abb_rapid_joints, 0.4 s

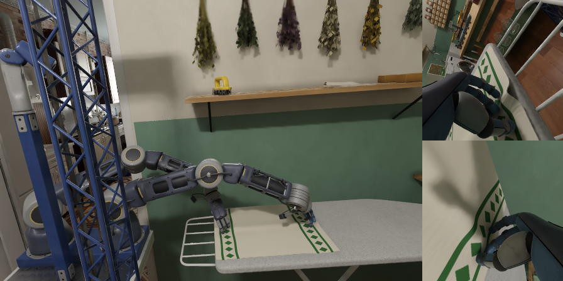R joints 87 70 -15 45 66 52 -123, 271 -877 892, -5 -41 -91, 98 -20 3, 22, tips 10 21 105, 17 73 105, 4 38 106, -10 39 102. L joints -53 70 48 62 -5 48 -99, 266 -520 892, 1 -25 -97, 98 20 -4, 28, tips 12 -8 104, 18 -59 105, 3 -39 104, -11 -40 102. Torso joints 534. Camera -562 -507 1470, 97 1 -24, -1 -100 -7
T_ROB_R: MoveAbsJ [86.9,70.2,-15.3,45.2,66.3,52.3,-122.6], vmax, fine, tool0;
T_ROB_R: g_MoveTo 21.7;
T_ROB_R: Set_thumb [9.9,21.2,105.1];
T_ROB_R: Set_index [17.2,72.7,104.7];
T_ROB_R: Set_middle [3.8,38.3,105.8];
T_ROB_R: Set_ring [-10.3,38.6,102.4];
T_ROB_L: MoveAbsJ [-53.1,69.6,48.0,62.0,-4.8,48.4,-99.5], vmax, fine, tool0;
T_ROB_L: g_MoveTo 27.9;
T_ROB_L: Set_thumb [11.7,-8.2,104.2];
T_ROB_L: Set_index [17.8,-58.8,104.9];
T_ROB_L: Set_middle [3.4,-38.5,104.3];
T_ROB_L: Set_ring [-10.6,-40.0,102.3];
Set_torso [533.8];

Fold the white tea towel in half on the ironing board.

T_ROB_R: MoveAbsJ [86.9,70.7,-15.2,45.0,66.3,52.3,-122.5], vmax, fine, tool0;
T_ROB_R: g_MoveTo 0.0;
T_ROB_R: Set_thumb [12.3,30.9,104.7];
T_ROB_R: Set_index [17.4,70.6,104.9];
T_ROB_R: Set_middle [3.8,38.0,105.7];
T_ROB_R: Set_ring [-10.3,38.7,102.3];
T_ROB_L: MoveAbsJ [-53.1,70.0,48.0,61.9,-4.8,48.4,-99.7], vmax, fine, tool0;
T_ROB_L: g_MoveTo 0.0;
T_ROB_L: Set_thumb [16.3,-55.1,88.2];
T_ROB_L: Set_index [16.4,-33.9,96.4];
T_ROB_L: Set_middle [5.0,-26.7,98.6];
T_ROB_L: Set_ring [-10.6,-39.5,102.3];
